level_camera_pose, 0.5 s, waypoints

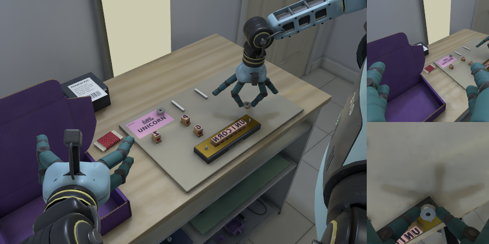R 196 646 792, 0 100 2, 100 0 6, 112, tips 19 -92 115, 19 92 115, -19 19 131, -19 -18 131. L -150 401 356, -14 34 93, 99 12 10, 112, tips 19 66 131, 19 -66 131, -19 -66 131, -19 66 131. Base. Camera 720, 1 68 73, 100 -1 0
R549661448500600502600500506112t500500500i500500500m500500500r500500500 L463600339486534593599512510112t500500500i500500500m500500500r500500500 B500500500

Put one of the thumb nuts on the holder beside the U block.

R551663439500600500600500506111t500501500m500490497r500510497
